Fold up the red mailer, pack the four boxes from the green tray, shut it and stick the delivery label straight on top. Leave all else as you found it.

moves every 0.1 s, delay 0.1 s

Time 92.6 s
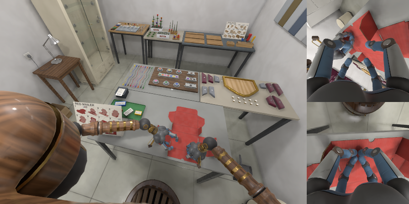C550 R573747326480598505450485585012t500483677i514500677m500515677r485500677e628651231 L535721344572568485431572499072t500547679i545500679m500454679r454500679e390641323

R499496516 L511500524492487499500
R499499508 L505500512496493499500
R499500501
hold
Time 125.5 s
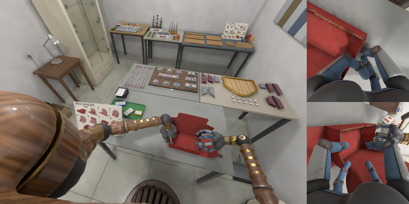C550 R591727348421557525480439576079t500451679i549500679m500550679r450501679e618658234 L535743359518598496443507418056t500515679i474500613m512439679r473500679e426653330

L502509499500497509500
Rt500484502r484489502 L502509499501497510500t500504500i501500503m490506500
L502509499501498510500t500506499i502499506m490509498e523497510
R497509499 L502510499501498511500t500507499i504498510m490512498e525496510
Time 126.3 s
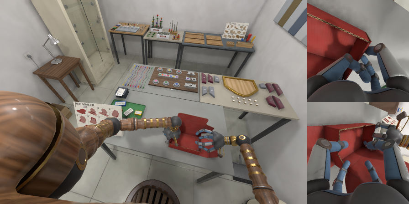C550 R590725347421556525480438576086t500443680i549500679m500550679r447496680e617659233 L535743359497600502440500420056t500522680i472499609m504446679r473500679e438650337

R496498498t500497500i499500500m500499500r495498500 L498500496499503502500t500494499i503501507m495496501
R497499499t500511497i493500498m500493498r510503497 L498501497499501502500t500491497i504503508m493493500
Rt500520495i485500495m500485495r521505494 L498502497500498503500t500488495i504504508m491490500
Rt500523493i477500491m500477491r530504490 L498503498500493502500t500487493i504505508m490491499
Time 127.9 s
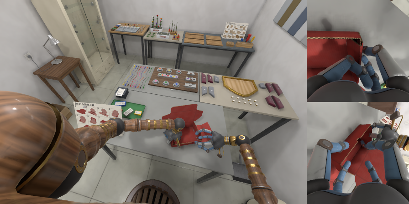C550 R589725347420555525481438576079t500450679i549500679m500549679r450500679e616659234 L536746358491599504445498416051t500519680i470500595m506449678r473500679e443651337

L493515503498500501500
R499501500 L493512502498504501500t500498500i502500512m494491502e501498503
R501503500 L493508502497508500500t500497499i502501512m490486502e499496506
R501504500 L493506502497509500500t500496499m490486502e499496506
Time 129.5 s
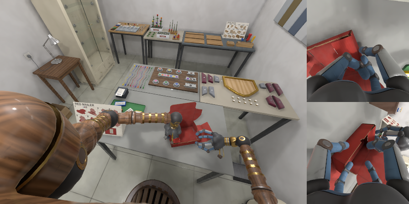C550 R590728347421555526480437575080t500450679i549500679m500549679r452508679e616659232 L534731358499600501418499442051t500517679i474500613m502446677r473500679e433643344

Rr486484502
Rr488484501
Rr489486500
hold
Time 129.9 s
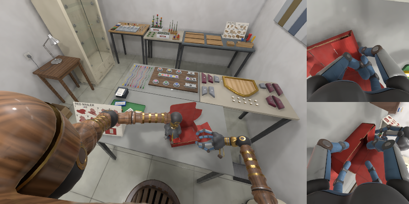C550 R590726347422556527480436574080t500450679i549500679m500549679r450500679e615659232 L534731358499600501418499443050t500517679i474500613m503448677r473500679e433643344

Rr489487501
Rr489488501
hold
R498508498496500503500 L499501500
R497513497494500504500
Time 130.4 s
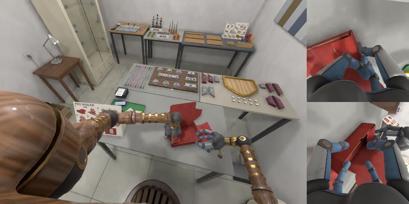C550 R591726347422556527480436574080t500450679i549500679m500549679r450499679e616659232 L534731358499600501418499443049t500517679i474500613m503448677r473500679e434643344

R497513496494499504500 L500502500
R496511496r487483502 L500501500
R495509497495500503500r486482503
Rr485481503 L499500500
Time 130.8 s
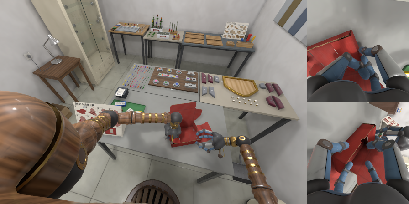C550 R591728347421555526480437575080t500450679i549500679m500549679r454508677e616659234 L535731358499600501418499443049t500517679i474500613m503448677r473500679e434643344

Rr484480503
Rr483479503
Rr483478503 L497501500500497497500
Rr482476503 L493503501500493492500
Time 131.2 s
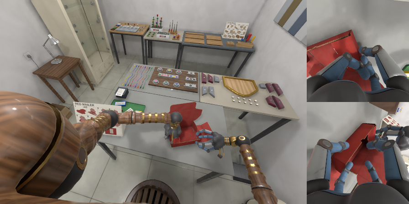C550 R591728348421555526480437575080t500450679i549500679m500549679r453508678e616659234 L534732358501600501419501441049t500517679i474500613m504448677r473500679e432644343

Rr482475503 L492506499501493489500
Rr481474502 L493508496502497488500
Rr481473502 L496511495502499487500
R496509496 L499513495502500487500
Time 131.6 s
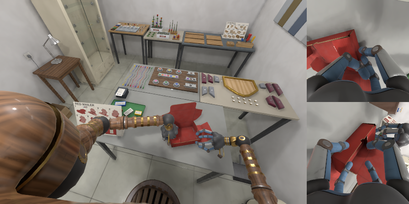C550 R591728348421555526480437575080t500450679i549500679m500549679r452507679e616659234 L533734357517599503424515437052t500517679i474500613m503445677r473500679e422647336

Rr481472501 L502513495501500489500
Rr480471501 L504512496500500492500
Rr480470501 L506509498500500496500
Rr480469500 L507505500
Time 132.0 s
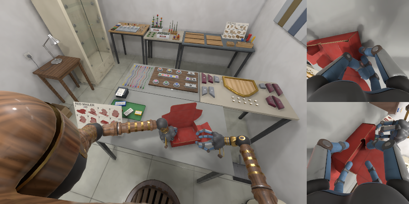C550 R591728348421556526480436575080t500450679i549500679m500549679r452506679e617659234 L535738356532595506428528437051t500517679i474500613m503446677r473500679e414651328

Rr479468500 L505503500498495502500
Rr479468500 L502502501495488504500
Rr478467499 L500502502494484505500
Rr478466499 L500502502494483505500e514508494
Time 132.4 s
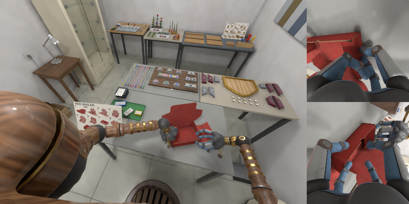C550 R591727348421556526480436574080t500450679i549500679m500549679r452504679e617659234 L536739357527596505437521425051t500518679i474500613m507447677r472500679e419654325

Rr478465499 L499503502495482503500t500500499
Rr478465498 L498504502495481501500t500499498
Rr477464498 L497504502495482500500t500497498
Rr477463498 L497504502495483501500t500495498
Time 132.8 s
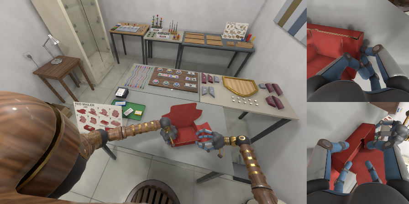C550 R591727348421556526480436574080t500450679i549500679m500549679r452504679e617659234 L536740358525597504458515411054t500519679i474500613m516446676r473500679e421659320

L497504502496483501500
Rr477463498 L497505502496483501500
Rr476463498 L497505502496485501500t500497500
L497506502496487501500t500495499
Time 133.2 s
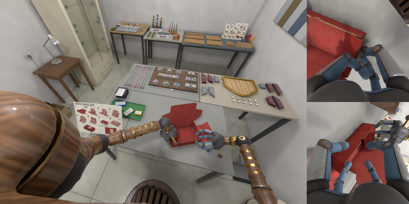C550 R591727348421556526480436574080t500450679i549500679m500549679r452504679e617659235 L535740358525597505476511403055t500519680i474500613m524444675r473500679e422662314

L498507502496490501500t500493498
Rr476463498 L499507502497492501500t500492497
Lt500491496
Lt500490494
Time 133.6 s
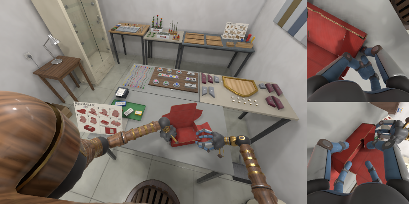C550 R591727349421556526480436574080t500450679i549500679m500549679r451504679e617659235 L535740358525597504482509402055t500518680i474500613m527443674r473500679e423663312

Rr476463498
hold
Rr475463498
L500505503499500502500e503498507
L501503503501507502500
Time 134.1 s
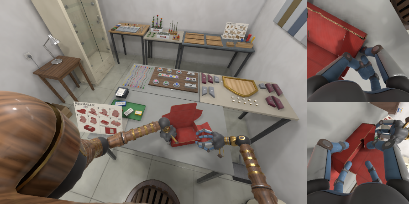C550 R591727349421556526480436574080t500450679i549500679m500549679r451504679e617659235 L535740358525597505482510402055t500518679i474500613m527443674r473500679e423662314

L501502503502511502500
L501502502502513501500t500499500
L501501501502515500500
L501500500503516500500t500497499
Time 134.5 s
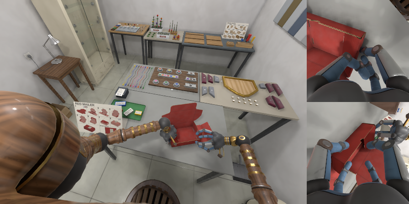C550 R591727348421556526480436574080t500450679i549500679m500549679r451504679e617659235 L536739358526596506462516409056t500519680i474500613m513443677r473500679e420659319

Rr475463498 L502500499504516500500t500495498
L501499498504516499500t500493496
L501498497504515499500t500492495
L501498498504513499500
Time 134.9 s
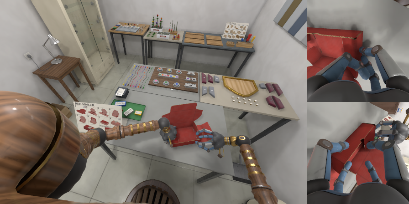C550 R591727348421556526480436574080t500450679i549500679m500549679r451504679e617659234 L536739357529596506443522421053t500517679i474500613m504445677r473500679e418656323

L501499498503512499500
L500499499503510499500
L500499499502507499500t500506504e497493508
L500499499501504499500t500510506
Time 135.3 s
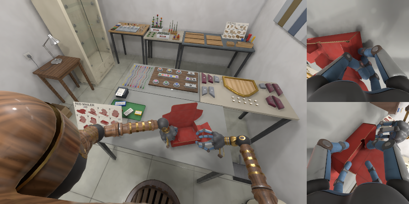C550 R591727348421556527480436574080t500450679i549500679m500549679r450504679e617659234 L536738357531595506429527435046t500513676i474500613m503447677r473500679e415651328

L501500499t500513507
L501500499500501500500t500504502
Lt500496498r503498500
Lt500493496r504498499
